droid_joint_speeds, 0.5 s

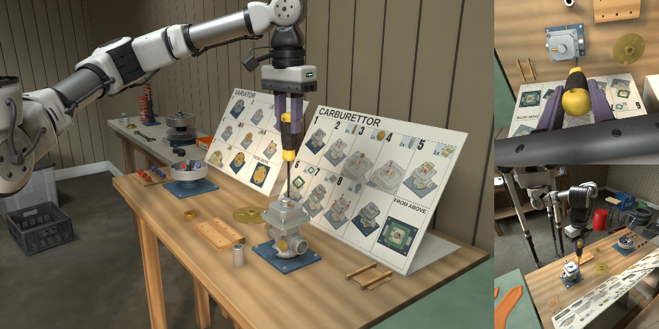R joints -51 105 77 89 75 103 125, 768 37 277, 1 0 -100, -22 98 0, 31. Torso joints 646. Base. Camera 341 -644 462, 41 85 -32, 90 -44 -3

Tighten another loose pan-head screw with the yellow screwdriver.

[0.01, -0.02, -0.05, 0.00, 0.02, 0.05, 0.55, 0.80, 0.000, 0.000, 0.000, 0.000]
